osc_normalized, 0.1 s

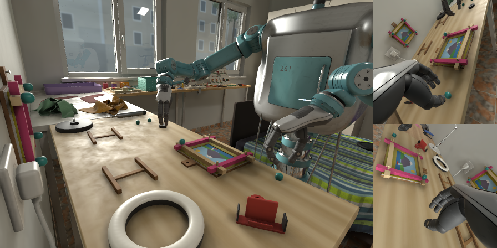R 549 -271 64, 0 1 -100, 68 73 1, 28, tips 14 25 125, 24 68 125, 7 68 125. L 464 148 62, 0 -1 -100, -81 58 -1, 28, tips 15 -26 124, 24 -68 125, 6 -69 125. Base. Camera 923 337 275, -59 -75 -30, -79 61 4

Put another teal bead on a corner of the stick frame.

[-0.026, -0.165, 0.002, 0.000, -0.002, -0.029, 0.42, 0.000, 0.000, 0.000, 0.000, 0.000, 0.000, 0.000, 0.000, 0.000, -0.003, 0.001, -0.028, -0.002, -0.001, 0.011, 0.42, 0.000, 0.000, 0.000, 0.000, 0.000, 0.000, 0.000, 0.000, 0.000, 0.000, 0.000, 0.000]
